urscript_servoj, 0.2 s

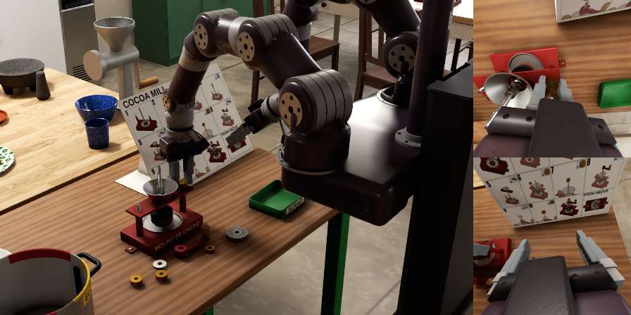R joints -3 37 47 97 0 -46 0, 508 -163 1040, 71 4 -70, 5 -100 -1, 94. L joints -15 62 23 61 0 34 -3, 527 60 983, 0 0 -100, -32 -95 0, 27. Torso joints 935. Base. Camera -499 1088 1786, 57 -69 -45, -77 -64 0
servoj([-0.0602, 0.6423, 0.8170, 1.6968, 0.0061, -0.8076, 0.0075]) # right
rq_move(0) # right
servoj([-0.2694, 1.0821, 0.3988, 1.0677, -0.0011, 0.5876, -0.0504]) # left
rq_move(183) # left
set_torso([0.935])
set_base([0.000, 0.000, 0.0000])

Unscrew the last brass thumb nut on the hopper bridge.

servoj([-0.2706, 1.0822, 0.3996, 1.0658, -0.0033, 0.5901, 0.4586]) # left
rq_move(215) # left
